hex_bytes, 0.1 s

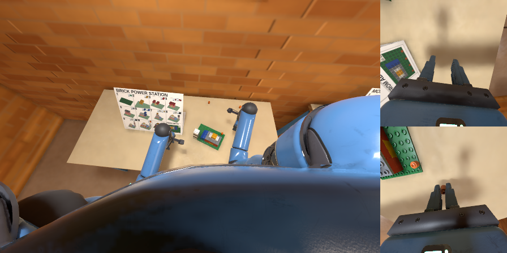R 308 779 366, 0 100 0, 48 0 88, 14. L -129 776 246, 0 100 0, -48 0 -88, 40. Base. Camera 1582, 0 90 43, 100 0 0

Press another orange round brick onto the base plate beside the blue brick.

93E787818800800800FFF80080080080080080091F800800800
